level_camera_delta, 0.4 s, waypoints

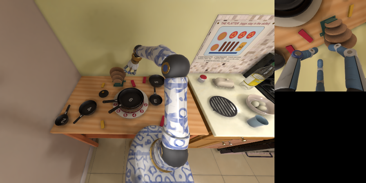R -63 525 640, -30 90 31, -58 -43 69, 40, tips 0 -16 147, 29 17 146, -29 17 146. Base. Head 0 52. Camera 707, 0 78 62, 100 0 0

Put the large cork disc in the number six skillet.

R495500505482555520501t500500499i500500500m500500500 B500500500
